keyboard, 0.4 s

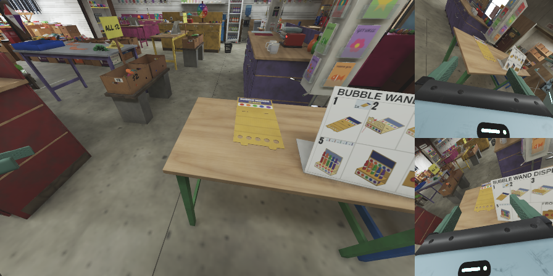R 403 42 116, -12 32 94, 98 21 5, 110. L -355 202 162, 70 14 70, 69 -41 -60, 110. Base. Head 3 43. Camera 439, 0 68 73, 100 0 0

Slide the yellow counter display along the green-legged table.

R> a10 f4 w14 i1 q2 j3 x31
